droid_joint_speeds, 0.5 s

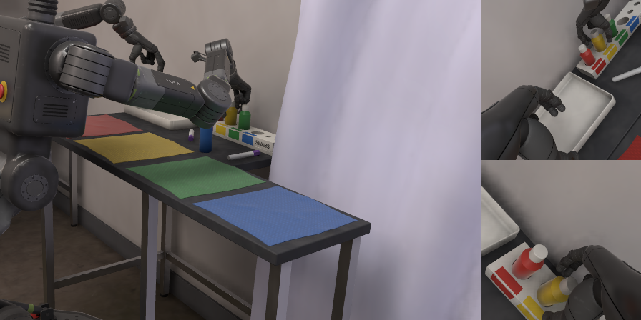R joints 80 5 -54 67 37 -81 33, 666 12 80, 0 0 -100, 97 25 0, 62, tips 15 8 125, 24 85 126, 6 85 125, -10 41 64, -22 40 57. L joints 100 67 -73 113 82 -74 28, 503 264 170, 0 -1 -100, -94 35 0, 62, tips 15 -8 124, 23 -85 126, 6 -86 125, -10 -40 66, -22 -39 59. Torso joints 193. Base. Camera -506 -1336 445, 65 71 -28, 75 -66 7

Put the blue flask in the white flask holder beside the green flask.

[0.06, -0.01, 0.03, -0.01, 0.03, -0.06, -0.02, 0.35, 0.000, 0.000, 0.000, 0.000, 0.000, 0.000, 0.000, 0.000, 0.000, 0.000, -0.003, 0.002, 0.001, -0.002, 0.004, 0.00, 0.00, 0.00, 0.00, 0.00, 0.00, 0.00, 0.35, 0.000, 0.000, 0.000, 0.000, 0.000, 0.000, 0.000, 0.000, 0.000, 0.000, 0.000, 0.000, 0.000, 0.000, 0.000, 0.000, 0.000, 0.000, 0.000]
